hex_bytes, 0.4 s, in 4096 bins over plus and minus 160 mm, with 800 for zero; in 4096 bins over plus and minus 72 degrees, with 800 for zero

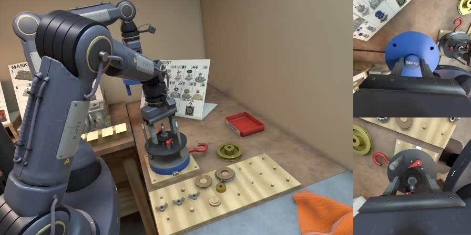R -104 388 647, 0 100 0, -78 0 -63, 70. L -189 212 893, 0 100 0, 28 0 -96, 43. Base. Camera 525, -7 45 89, 99 16 0

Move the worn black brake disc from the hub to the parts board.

8008008008047FE801BA9800800800800800800B20800800800
